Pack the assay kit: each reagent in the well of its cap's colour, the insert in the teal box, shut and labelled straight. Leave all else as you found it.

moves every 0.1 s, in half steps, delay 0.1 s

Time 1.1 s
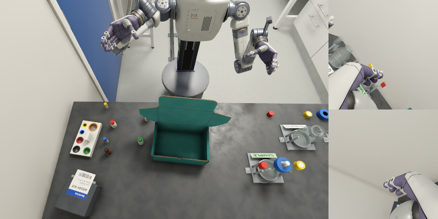C563 R458613375513487402402514485096t515488623i521606624m504606625r487607622l472604602e432682444 L603650387431492428428507569096t515512623i521394624m504394625r487393622l472396602e633736458

hold
B504500498
B514500493
B529500486
B543500480
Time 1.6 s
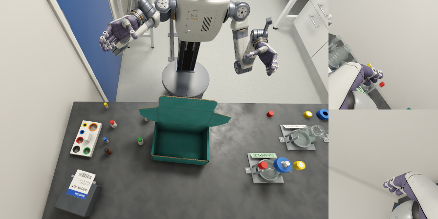C563 R455612373511487401402514487096t515488623i521606624m504606625r487607622l472604602e431682441 L601650382429492430429508570096t515512623i521394624m504394625r487393622l472396602e631736451

B554501475
B560502472
B563503470
B564505469
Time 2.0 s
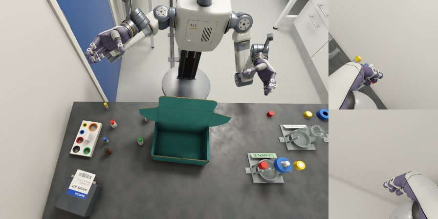C563 R445612356503487401401514495096t515488623i521606624m504606625r487607622l472604602e426682427 L591650354424492436435507576096t515512623i521394624m504394625r487393622l472396602e626736421

B559506472
B550505476
B539505481
B526504487
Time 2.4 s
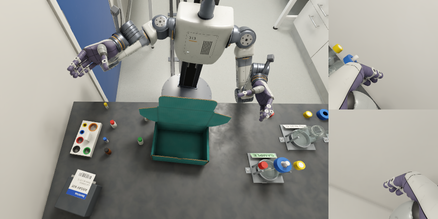C563 R435613341496488401401514502096t515488623i521606624m504606625r487607622l472604602e422682414 L580650329419492441441507580096t515512623i521394624m504394625r487393622l472396602e621736394

B512502494
hold
hold
hold
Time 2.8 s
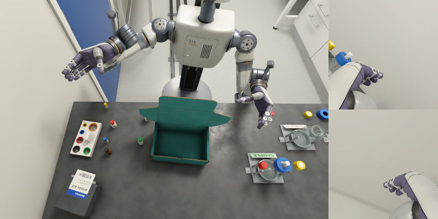C563 R434612340495487401401514503096t515488623i521606624m504606625r487607622l472604602e421682412 L579650326419492442442507581096t515512623i521394624m504394625r487393622l472396602e621736390

hold
hold
hold
hold
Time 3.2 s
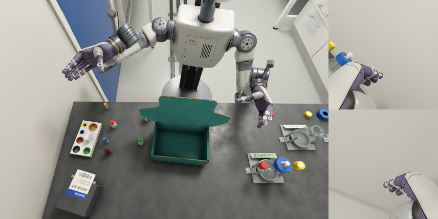C563 R434612340495487401401514503096t515488623i521606624m504606625r487607622l472604602e421682412 L579650326419492442442507581096t515512623i521394624m504394625r487393622l472396602e621736390

Rm500499500
Ri498500500m500488501r500494501l500499500
Ri496500500m500457488r500467498l502482507
Ri495500500m502442464r502439474l505451500
Rm502457455r502445453l507438474
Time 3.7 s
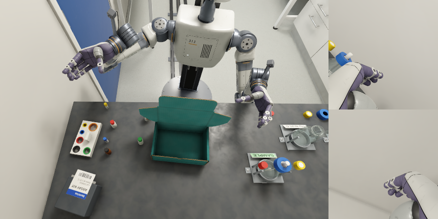C563 R434612340495487401401514503088t515488623i518605624m504575620r487584622l473593607e421682412 L579650326419492442442507581096t515512623i521394624m504394625r487393622l472396602e621736390

Ri498500500m502481466r504470452l505457455
Rr502493474l503486462
Rm500498493r500499492l501500480
Rm500500495r500500495
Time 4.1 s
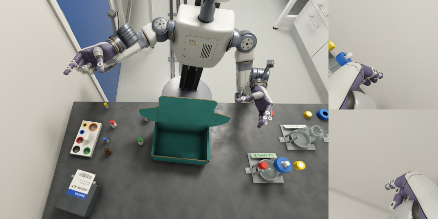C563 R434613340495487401401514503072t515488623i516605624m506544578r490539571l478539565e421682412 L579650326419492442442507581096t515512623i521394624m504394625r487393622l472396602e621736390

R502506499501498502500t500510501i500490501r500501495l501500496
R506516495505494504500t500512501i500489501
R512534489510486507500t500514501i500487501
R520558483518478511500t500512500i500487500
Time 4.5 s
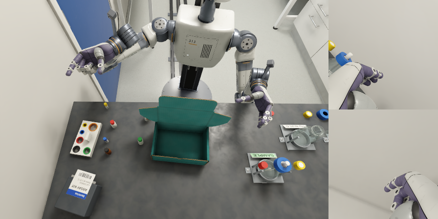C563 R435615339498490401401512500057t515498624i516595625m506544574r490540566l479539560e420684414 L579650326419492442442507581096t515512623i521394624m504394625r487393622l472396602e621736390

R526574478524472515500t500513500i500487500e482528549
R529578476524470515500t500508500i500492500r500500499e483524550
R528576477524470515500t500503500r499500500e484520549
R528574477524470515500t500506500i500492500e486516545
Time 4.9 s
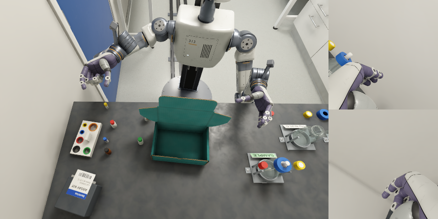C563 R441629335517505402401504483037t515511624i516582625m506544574r490540566l479539559e417689423 L579650326419492442442507581096t515512623i521394624m504394625r487393622l472396602e621736390

R528570477522472513500t501518498i501481498m500500497r500500497l500500498e489510538
R525566476522474513500t500502500i500497500m500499500r501500500l500499500
R523564478522474513500t499496500i499508500m500500501r500500501l500500501
R525568476522472513500t499491501i499512501
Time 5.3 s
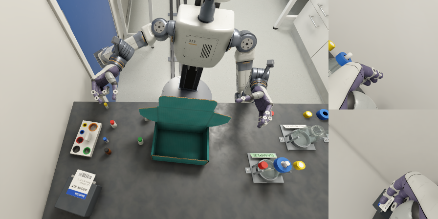C563 R447644330534522409406498465023t516519624i516572625m506543573r490540565l479539559e415691430 L579650326419492442442507581096t515512623i521394624m504394625r487393622l472396602e621736391

R525568476520474513500
R525566476520474513500
R526566478521474512500
R526566478522474513500
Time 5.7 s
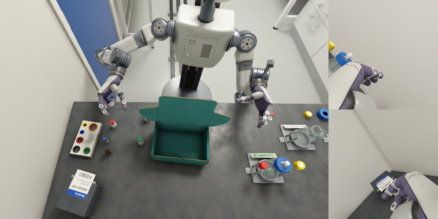C563 R453658326547538420415496448035t515513625i515581626m506544574r490540566l479539560e415693432 L579650326419492442442507581096t515512623i521394624m504394625r487393622l472396602e621736390

R528568477521474514500
R526566475521474514500
R526564475520476513500
R525562476520476513500e506500481
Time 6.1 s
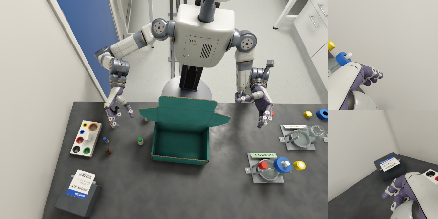C563 R459672322555554436426497433035t515513625i515581626m506544574r490540566l479539560e416694430 L579650326419492442442507581096t515512623i521394624m504394625r487393622l472396602e621736390

R523556480517478510500
R516540485513484508500
R510522490508490504500
hold
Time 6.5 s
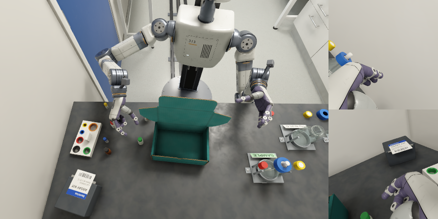C563 R463682319559563450436500423035t515513625i515581626m506544574r490540566l479539560e417694427 L579650326419492442442507581096t515512623i521394624m504394625r487393622l472396602e621736390

R500502500
hold
hold
R506504491t500506500i500495500
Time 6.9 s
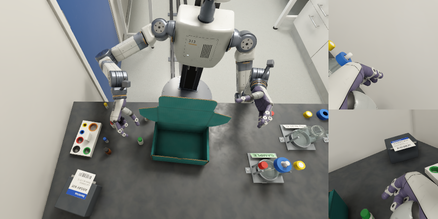C563 R463683319559564451436500423035t515513625i515581626m506544574r490540566l479539560e417694427 L579650326419492442442507581096t515512623i521394624m504394625r487393622l472396602e621736390

R514510482t500507500
R524520469i500495500
R531526464t500505500i500494500
R532530466t500504500i500494500
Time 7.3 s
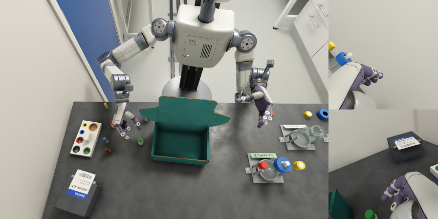C563 R467686314559564451436500423025t515520625i515575626m506544574r490540566l479539560e421697421 L579650326419492442442507581096t515512623i521394624m504394625r487393622l472396602e621736390

R526528475t500504500i500494500
R516520485t500505500i500494500
R507510492t500505500i500494500
Rt500506500i500494500
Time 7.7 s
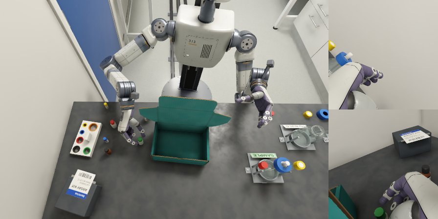C563 R471690310559564451436500423016t515525625i515568626m506544574r490540566l479539560e423699418 L579650326419492442442507581096t515512623i521394624m504394625r487393622l472396602e621736390

Rt500506500i500494500
Rt500506500i500494500
Rt500505500i500493500
Rt500506500i501493500
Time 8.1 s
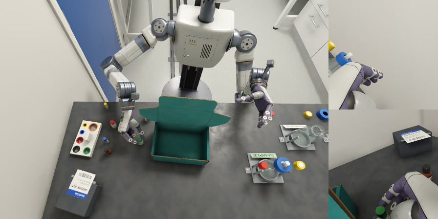C563 R471691310559564451436500423007t515531625i515561626m506544574r490540566l479539560e423700418 L579650326419492442442507581096t515512623i521394624m504394625r487393622l472396602e621736390

Rt500505498i500495498r500500499l500500499
Rt501509497i502492497m500500498r500500498l500500498
R500496500t501513495i502488495m500500497r500500497l501500497
R500478500r500500497
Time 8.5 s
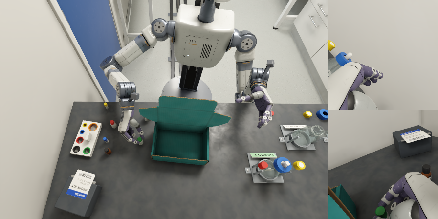C563 R471690310559564451436500423005t515532625i516559626m506544573r490540564l478539558e423699418 L579650326419492442442507581096t515512623i521394624m504394625r487393622l472396602e621736390

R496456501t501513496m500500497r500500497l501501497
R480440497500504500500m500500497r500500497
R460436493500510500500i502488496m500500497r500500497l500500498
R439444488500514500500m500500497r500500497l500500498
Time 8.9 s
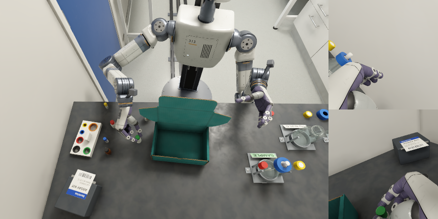C563 R468680310558564449434500425005t515532624i516559626m506544569r490540561l479540555e423695415 L579650326419492442442507581096t515512623i521394624m504394625r487393622l472396602e621736390

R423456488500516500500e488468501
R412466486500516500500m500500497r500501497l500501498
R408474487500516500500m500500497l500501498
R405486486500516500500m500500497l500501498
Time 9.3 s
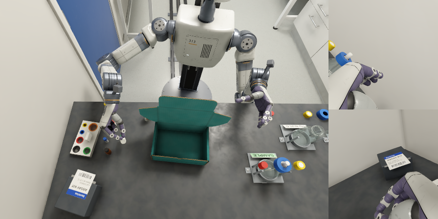C563 R451673306552564444427501432000t516540622i517551623m506544566r490541558l478541552e421690416 L579650326419492442442507581096t515512623i521394624m504394625r487393622l472396602e621736391

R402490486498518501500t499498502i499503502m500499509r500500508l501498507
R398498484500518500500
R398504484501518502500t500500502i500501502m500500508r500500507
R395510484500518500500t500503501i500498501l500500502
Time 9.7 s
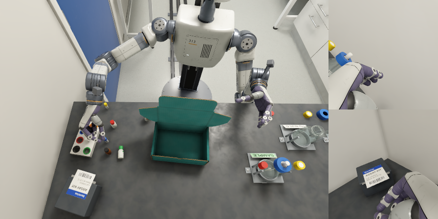C563 R431672303545564438419501441000t515538624i516554625m506543574r490540565l479539559e420688416 L579650326419492442442507581096t515512623i521394624m504394625r487393622l472396602e621736390

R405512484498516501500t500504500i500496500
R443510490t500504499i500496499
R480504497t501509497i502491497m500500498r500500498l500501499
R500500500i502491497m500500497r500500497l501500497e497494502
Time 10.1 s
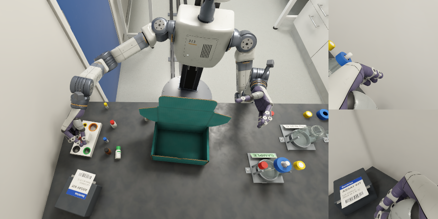C563 R418674300541564435415500447000t515541624i517552626m506544574r490540565l479539559e420687416 L579650326419492442442507581096t515512623i521394624m504394625r487393622l472396602e621736390

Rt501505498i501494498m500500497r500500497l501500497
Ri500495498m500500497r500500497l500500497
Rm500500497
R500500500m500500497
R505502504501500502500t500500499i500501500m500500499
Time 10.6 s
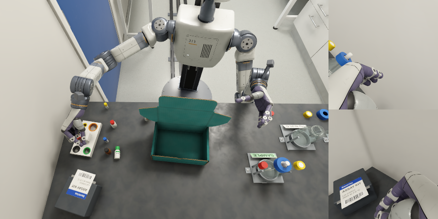C563 R418673300541564435415500447000t515541624i517552625m506544569r490540561l479539556e420686417 L579650326419492442442507581096t515512623i521394624m504394625r487393622l472396602e621736391

R513504508504500502500t500486501i499514502m500500502r500500502l501500502
R520508510507502502500t500475501i499525501m500500505r500501503l500500504
R524510512508502504500t500474500m500500502r500501504
R524510512i499517498m500500502r500500502l500500502
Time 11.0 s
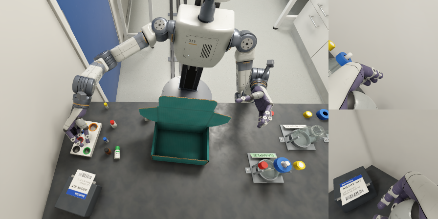C563 R420674302539567436415500448018t515524625i516569627m506544572r490541564l479539558e419687417 L579650326419492442442507581096t515512623i521394624m504394625r487393622l472396602e621736391

R517508510505500504500m500500502r500499502
R513506508504500502500
R514504505504500502500
R515504506504500502500
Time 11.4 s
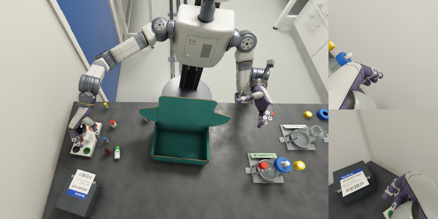C563 R424676304537569438415500448035t515512624i515581625m506544574r490540566l479539559e419687418 L579650326419492442442507581096t515512623i521394624m504394625r487393622l472396602e621736391

R512504506504500502500
R512504506504502502500
R512506506504502502500
R515504506504500502500i500499500
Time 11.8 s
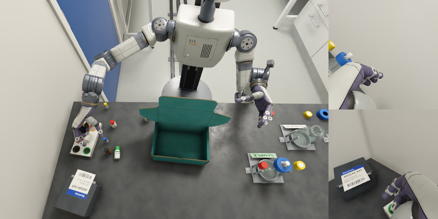C563 R426677305536572440414500449036t515512624i515581625m506544574r490540566l479539559e419687418 L579650326419492442442507581096t515512623i521394624m504394625r487393622l472396602e621736391

R513506508504500502500
R512504506504500502500
R512506506504500502500
R513504508504500502500
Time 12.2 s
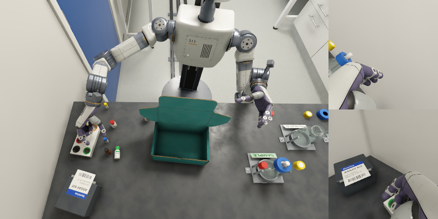C563 R429678307534574442414500449035t515512624i515581625m506544574r490540566l479539559e419687418 L579650326419492442442507581096t515512623i521394624m504394625r487393622l472396602e621736391

R513506508504500502500
R512504506504500502500
R512506506504502502500
R511504504
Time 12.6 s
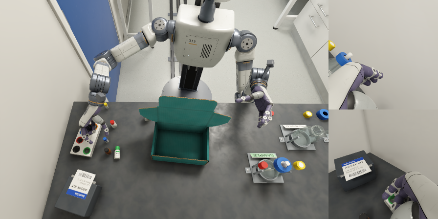C563 R431679308533576444414500449035t515512624i515581625m506544574r490540566l479539559e419687417 L579650326419492442442507581096t515512623i521394624m504394625r487393622l472396602e621736391

R507502502501500502500
R504502502
hold
hold
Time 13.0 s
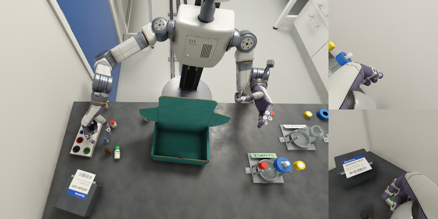C563 R432680309532576444414500449035t515512624i515581625m506544574r490540566l479539559e419687418 L579650326419492442442507581096t515512623i521394624m504394625r487393622l472396602e621736391

hold
R502508489t500505500i500495500
R504516479
R509530466t500505500i500495500
R512536459t500504500i500495500
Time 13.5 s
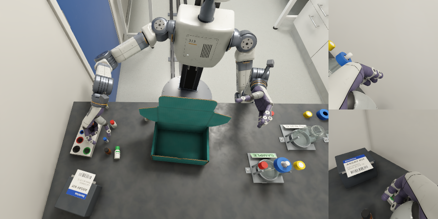C563 R433682306533576444414500449029t515516624i515576625m506544574r490540566l479539559e421688415 L579650326419492442442507581096t515512623i521394624m504394625r487393622l472396602e621736391

R514540459t500504500i500495500
R513536470i500495500
R508526481t500503500i500496500
R506516491t500503500i500496500
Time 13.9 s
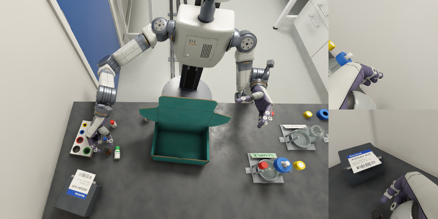C563 R436689299533577444414500449022t515520624i515571625m506544574r490540566l479539559e424691411 L579650326419492442442507581096t515512623i521394624m504394625r487393622l472396602e621736391

Rt500504500i500495500
hold
Rt500504500i500495500
Ri500495500
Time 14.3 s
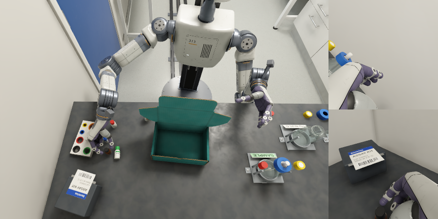C563 R436691298532576444414500449016t515524624i515566625m506544574r490540566l479539559e425692411 L579650326419492442442507581096t515512623i521394624m504394625r487393622l472396602e621736391

Rt500503500i500495500
Rt500504500i501495500
Rt500504500i501495500
R500498500t500504500i501495500
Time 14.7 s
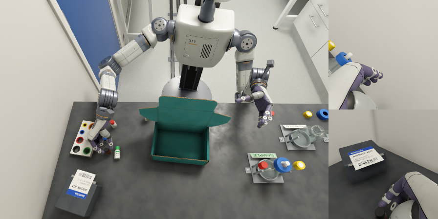C563 R436691299532576444414500449009t515528624i516560626m506544574r490540566l479539559e425692411 L579650326419492442442507581096t515512623i521394624m504394625r487393622l472396602e621736391

R500486500t499500500i500499500
R497474500t500504499i500495498m500500499r500500499
R486456501500502500500t501509498i501491497m500500497r500500497l500500497e496470491
R470448503502504499500t502512497i502489496l501500497e495470494
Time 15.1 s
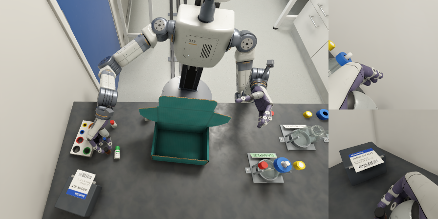C563 R436687298532576444414500449008t515528624i516558625m506544574r490540566l479539559e425689410 L579650326419492442442507581096t515512623i521394624m504394625r487393622l472396602e621736391

R442452506500508500500m500500497r500500497e492470499
R423468508500512500500t501512497i502489497m500500497r500500497l501501498e491478504
R410478510500514500500m500500497r500500497l500500498e489480508
R412480509500514500500i501489496m500500497r500500497l500500498e492482506
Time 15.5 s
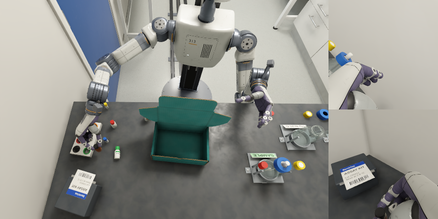C563 R424679299529577443411500455006t515530624i517557626m506544570r490540562l479540556e423684411 L579650326419492442442507581096t515512623i521394624m504394625r487393622l472396602e621736391

R410480510500514500500m500500497r500500497l500500498e492480506
R413484508500514500500e494480505
R429504508500510500500m500500497r500501498l500501498
R451526504498506501500
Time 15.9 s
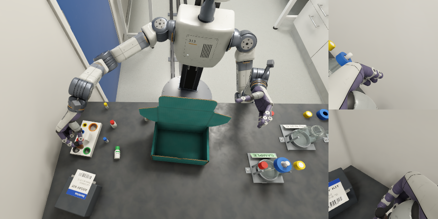C563 R406676301524577440407501463006t515529624i516557625m506544566r491540559l479540553e421681412 L579650326419492442442507581096t515512623i521394624m504394625r487393622l472396602e621736391

R477540502498504501500m500500497r499501498l500501498
R493536500
R500520500
R500508500m500501499r500502499l500501499
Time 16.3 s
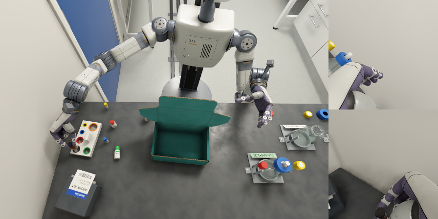C563 R402682301523576439406500465006t515529624i516557625m507544563r490541557l478541551e421684414 L579650326419492442442507581096t515512623i521394624m504394625r487393622l472396602e621736391

hold
hold
hold
R499504498
R496510498
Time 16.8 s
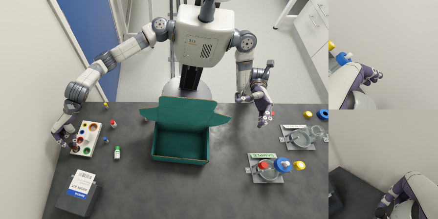C563 R401683301522576439406500465007t515529624i516557625m507545563r490543556l478542550e421684414 L579650326419492442442507581096t515512623i521394624m504394625r487393622l472396602e621736391

R496520498
R497526500
R498528501
R500526500
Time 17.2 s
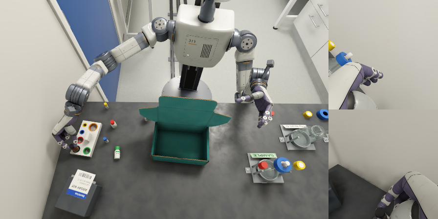C563 R401687301522576439406500465007t515529624i516557625m507545563r490543556l478542550e421686415 L579650326419492442442507581096t515512623i521394624m504394625r487393622l472396602e621736391

R500518500
hold
hold
hold
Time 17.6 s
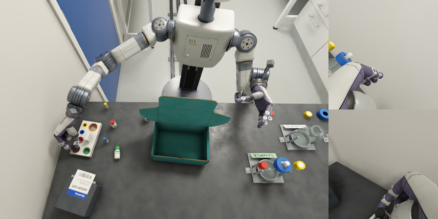C563 R401690301522576439406500465007t515529624i516557625m507545563r490543556l478542550e421687415 L579650326419492442442507581096t515512623i521394624m504394625r487393622l472396602e621736391

R500498500t501506499i501495499
R500496500t501500500i500499500
R500490500t500498500i500502500
R501482502t500496500i500504500
R503460500t499490499i499514499m500500502r500499502l500499501
